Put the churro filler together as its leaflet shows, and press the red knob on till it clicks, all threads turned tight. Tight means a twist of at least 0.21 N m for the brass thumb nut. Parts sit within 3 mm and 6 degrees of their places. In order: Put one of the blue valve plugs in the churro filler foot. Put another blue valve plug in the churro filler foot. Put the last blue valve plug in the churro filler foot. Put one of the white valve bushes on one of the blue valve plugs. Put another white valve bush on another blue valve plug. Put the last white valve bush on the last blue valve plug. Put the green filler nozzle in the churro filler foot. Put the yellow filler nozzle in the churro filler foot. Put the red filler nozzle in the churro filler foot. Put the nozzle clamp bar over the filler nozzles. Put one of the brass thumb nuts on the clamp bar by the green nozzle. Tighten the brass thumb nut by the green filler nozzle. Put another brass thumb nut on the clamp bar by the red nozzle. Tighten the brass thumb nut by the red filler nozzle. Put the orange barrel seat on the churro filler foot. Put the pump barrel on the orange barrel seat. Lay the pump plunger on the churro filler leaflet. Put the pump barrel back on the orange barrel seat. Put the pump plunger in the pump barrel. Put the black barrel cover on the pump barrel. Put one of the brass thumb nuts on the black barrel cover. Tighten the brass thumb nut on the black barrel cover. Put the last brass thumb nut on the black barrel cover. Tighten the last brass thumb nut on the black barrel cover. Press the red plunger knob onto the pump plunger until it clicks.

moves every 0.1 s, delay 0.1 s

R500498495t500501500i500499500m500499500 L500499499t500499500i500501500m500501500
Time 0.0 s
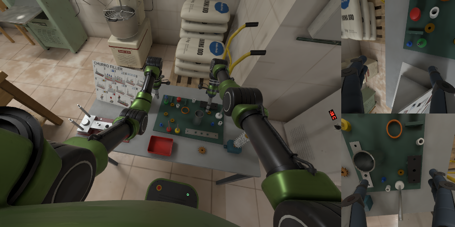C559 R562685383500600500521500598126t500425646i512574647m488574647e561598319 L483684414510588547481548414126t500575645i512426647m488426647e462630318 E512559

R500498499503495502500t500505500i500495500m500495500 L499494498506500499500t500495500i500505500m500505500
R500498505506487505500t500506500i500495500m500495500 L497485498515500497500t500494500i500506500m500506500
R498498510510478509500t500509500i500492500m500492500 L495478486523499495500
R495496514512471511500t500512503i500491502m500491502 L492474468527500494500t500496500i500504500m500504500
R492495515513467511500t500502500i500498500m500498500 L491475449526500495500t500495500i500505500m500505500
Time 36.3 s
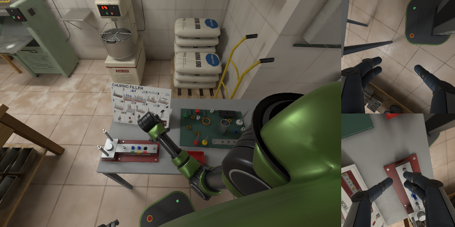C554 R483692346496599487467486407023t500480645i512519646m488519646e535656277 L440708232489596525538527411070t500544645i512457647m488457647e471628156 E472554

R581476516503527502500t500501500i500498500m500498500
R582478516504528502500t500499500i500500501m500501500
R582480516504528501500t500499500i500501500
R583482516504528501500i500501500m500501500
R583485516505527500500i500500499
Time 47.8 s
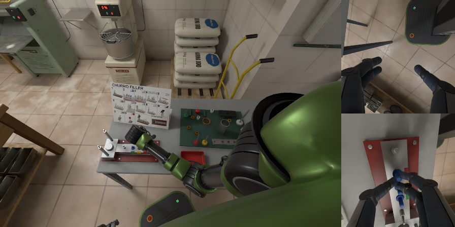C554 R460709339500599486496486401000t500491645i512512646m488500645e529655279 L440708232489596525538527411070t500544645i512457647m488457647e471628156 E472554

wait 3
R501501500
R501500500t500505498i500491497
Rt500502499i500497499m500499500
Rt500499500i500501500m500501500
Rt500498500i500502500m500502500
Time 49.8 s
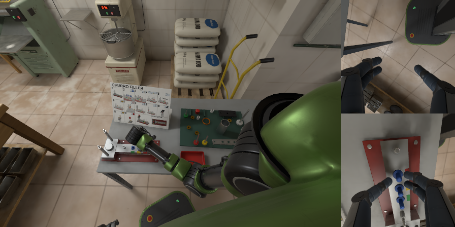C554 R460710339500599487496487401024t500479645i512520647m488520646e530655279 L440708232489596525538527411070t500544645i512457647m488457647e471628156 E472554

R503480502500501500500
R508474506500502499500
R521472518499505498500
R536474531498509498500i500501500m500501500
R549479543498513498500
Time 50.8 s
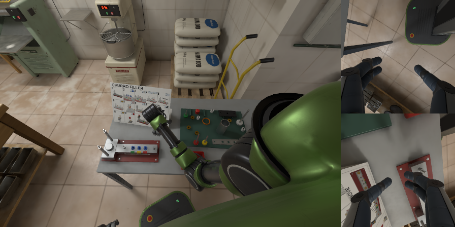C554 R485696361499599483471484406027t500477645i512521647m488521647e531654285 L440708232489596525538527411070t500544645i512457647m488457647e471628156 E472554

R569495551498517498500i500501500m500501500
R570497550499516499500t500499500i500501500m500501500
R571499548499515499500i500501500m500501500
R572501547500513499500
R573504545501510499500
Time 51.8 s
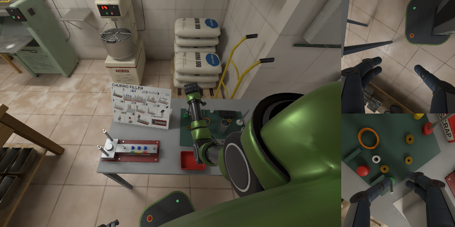C554 R541698397494598482444482419030t500476645i512523647m488523647e540648306 L440708232489596525538527411070t500544645i512457647m488457647e471628156 E472554

R574516535504497500500
R572517533504497500500
R567517530505497499500
R561515526505497499500
R552513522505497499500
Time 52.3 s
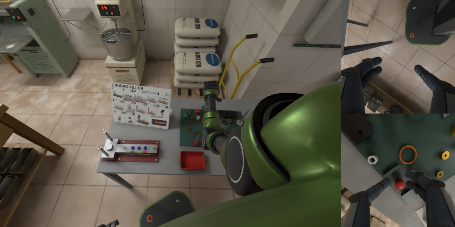C554 R569704411494599486446485417030t500476645i512523647m488523647e550642317 L440708232489596525538527411070t500544645i512457647m488457647e471628156 E472554

R542511518506498499500
R530510513
R519509507504499499500
R509506503
hold
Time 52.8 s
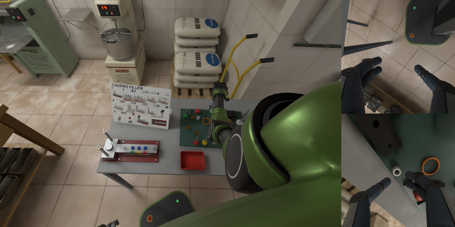C554 R583709417495599491448490415030t500476645i512523647m488523647e556637324 L440708232489596525538527411070t500544645i512457647m488457647e471628156 E472554

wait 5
R499499498
hold
hold
hold
R500507498
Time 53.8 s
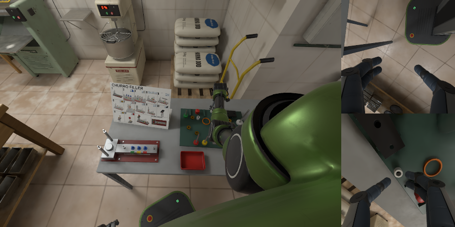C554 R584710417495600492448491415030t500476645i512523647m488523647e557637324 L440708232489596525538527411070t500544645i512457647m488457647e471628156 E472554

R500515497
R500521497
R500521498
R500517498
R500512498
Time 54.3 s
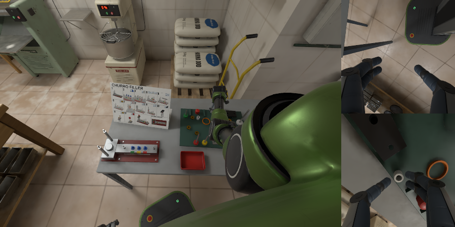C554 R584716416495600492448491415030t500476645i512523647m488523647e557637325 L440708232489596525538527411070t500544645i512457647m488457647e471628156 E472554

hold
hold
hold
Rt500504500i500496500m500496500
Ri500495500m500495500
Rt500504500i500495500m500495500
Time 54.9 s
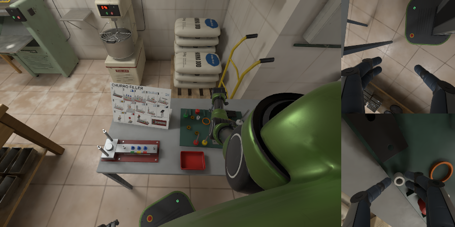C554 R584719416495600492448491415027t500478645i512522647m488521647e558636325 L440708232489596525538527411070t500544645i512457647m488457647e471628156 E472554

Rt500504500i500495500m500495500
Rt500504500i500495500m500495500
Rt500504500i500495500m500495500
Rt500499500i500498500m500499500
Rt500513495i500490496m500490496
Rt500526486i500480490m500480490
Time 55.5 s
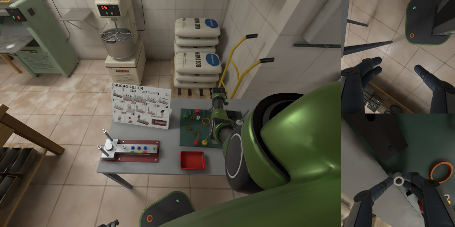C554 R584719416495600492448491415017t500481646i512516647m488516647e558636325 L440708232489596525538527411070t500544645i512457647m488457647e471628156 E472554

Rt500535479i500473486m500472486
Rt500532480i500473486
Rt500531482
Rt500530482i500472485
hold
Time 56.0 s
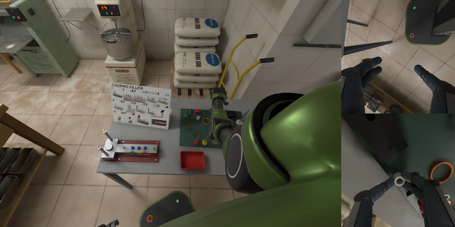C554 R584719416495600492448491415012t500486643i512515646m488514646e557636325 L440708232489596525538527411070t500544645i512457647m488457647e471628156 E472554

hold
R499494499
R498489498
R492482495498500500500
R483478490495499501500
R468475483493498501500
R454474476493497501500
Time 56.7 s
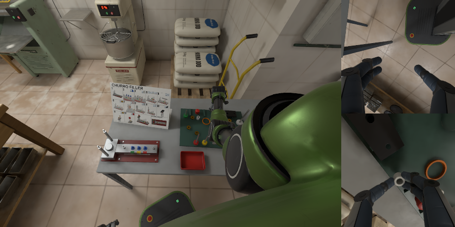C554 R582715415495599490449489415012t500486643i512515646m488514646e556637324 L440708232489596525538527411070t500544645i512457647m488457647e471628156 E472554

R441475469495496501500
R433475464496495500500
R429477461497495500500
R428478460498494500500
R427480460498494500500
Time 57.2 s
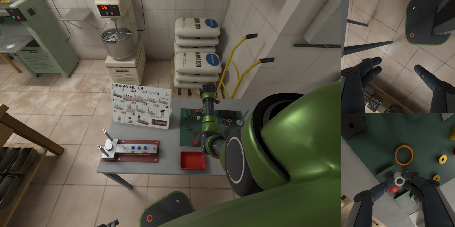C554 R560705404495599484453483413012t500486643i512515646m488514646e547646312 L440708232489596525538527411070t500544645i512457647m488457647e471628156 E472554

R427481460498493500500
R427483460499493499500
R427485460499492499500
R426487460499492499500t500529483
R426488460500492500500
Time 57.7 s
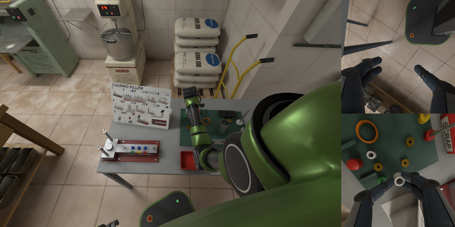C554 R532698390498598482461483409012t500486643i512515646m488514646e539651299 L440708232489596525538527411070t500544645i512457647m488457647e471628156 E472554

R426489459500491500500
R426491459500491500500
R427493459501491500500
R427494459501491501500
R427496459501491501500
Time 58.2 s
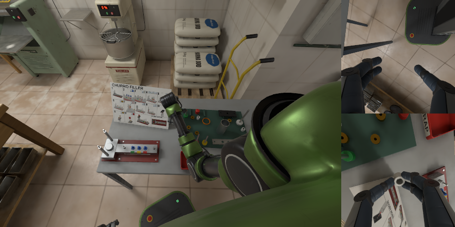C554 R503694375502598483472484405012t500485643i512515646m488514646e533653291 L440708232489596525538527411070t500544645i512457647m488457647e471628156 E472554

R426497459501491501500
R426499459501491501500
R426500459501491502500i500471484
R427502459501491502500
R430502461501492502500
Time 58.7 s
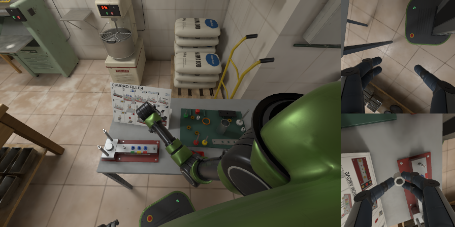C554 R474694359503599485484485402012t500485643i512515646m488514646e526653288 L440708232489596525538527411070t500544645i512457647m488457647e471628156 E472554

R435503463501493502500
R441503467501494502500
R450503471500495502500
R459503477500496502500
R471505483
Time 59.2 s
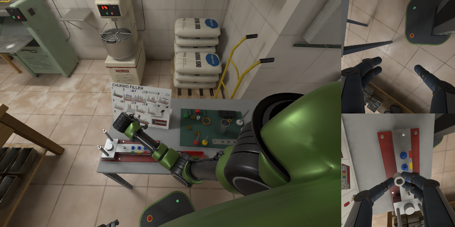C554 R448695346503599487494487401012t500485643i512515646m488514646e516650288 L440709232489596525538527411070t500544645i512457647m488457647e472628156 E472554

R482506489
R491505494
hold
R499501499
Rt500529484m500473486
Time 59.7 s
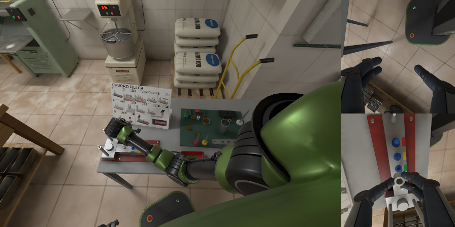C554 R440697341502599486496487401012t500485643i512515646m488514646e512649288 L440709232489596525538527411070t500544645i512457647m488457647e472628156 E472554

hold
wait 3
R502500500
R503500500
hold
hold
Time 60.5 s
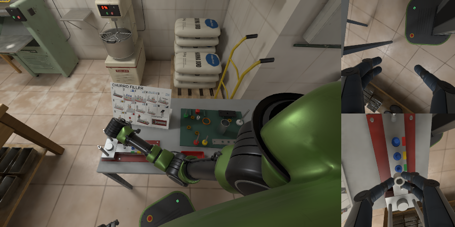C554 R440697341502599486496486401012t500485643i512514646m488514646e512649288 L440709232489596525538527411070t500544645i512457647m488457647e472628156 E472554

hold
hold
R502509499501500500500
R502517499
R503521499
R502518499
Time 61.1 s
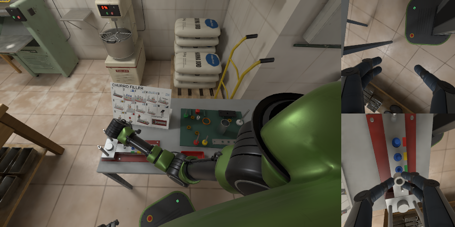C554 R441698341502599487496487401012t500485643i512514646m488514646e513649287 L440709232489596525538527411070t500544645i512457647m488457647e472628156 E472554

R502515499t500529485i500470483
R502512499
R502510499
R503512499
R503514499t500531483i500473485m500476488
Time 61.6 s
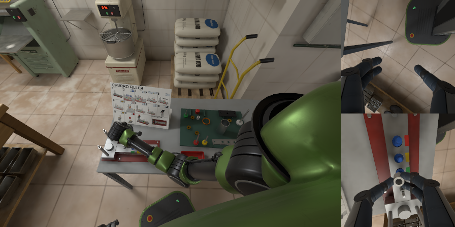C554 R441704342502599487496487401012t500484644i512513645m488513645e513649287 L440709232489596525538527411070t500544645i512457647m488457647e471628157 E472554

R503516499
R503517499
R504517498
R504517497
R504516497
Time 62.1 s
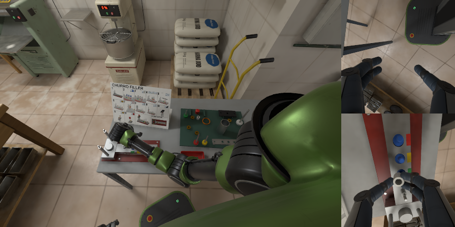C554 R441707342501599487496487401012t500484644i512513645m488512645e513650287 L440709232489596525538527411070t500544645i512457647m488457647e471628157 E472554

hold
R504511497t500533480i500475488m500476488
R504511497500500499500
hold
hold
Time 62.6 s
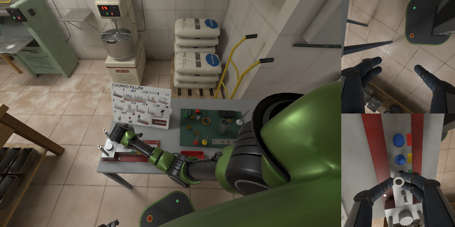C554 R441709342501599488496488401012t500485644i512514645m488513645e513650288 L440709232489596525538527411070t500544645i512457647m488457647e471628157 E472554

R502500499
R503491500
R508484500
R515479499
R524482498
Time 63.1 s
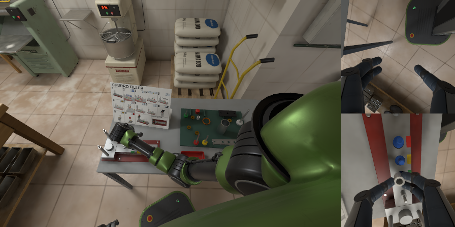C554 R443706341502599487496487401012t500486643i512515645m488513645e515650287 L440708232490596525538527411070t500544645i512457647m488457647e472628156 E472554

R530489496501500500500t500530482i500472486m500474487
R525495496506500500500
R516499497511500500500
R507503498513499499500
R503506498510499499500
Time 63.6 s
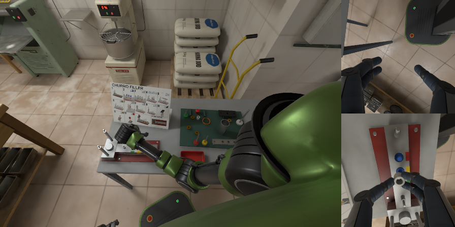C554 R451703341502600494496494400012t500485643i512515645m488513645e522653282 L440708232489596525538527411070t500544645i512457647m488457647e471628156 E472554

R501508498507500499500
R502509498
R502511499501500500500
R503514499
R502516499
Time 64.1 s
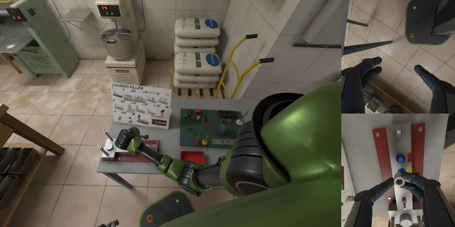C554 R451704341502600502496502400011t500485643i512515645m488513645e524654281 L440709232489596525538527411070t500544645i512457647m488457647e471628157 E472554

R503518500t500531482i500473488
R503519500
R503519500
R503519499
R504518499
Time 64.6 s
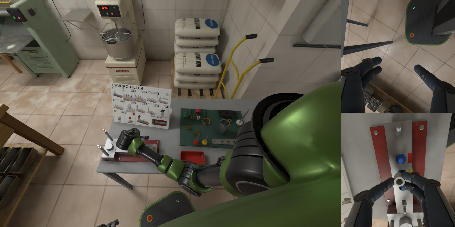C554 R451708341502600502497502400011t500485643i512515645m488513645e524654281 L440709232489596525538527411070t500544645i512457647m488457647e471628157 E472554

R504516499
hold
hold
hold
R503504499
R502494500
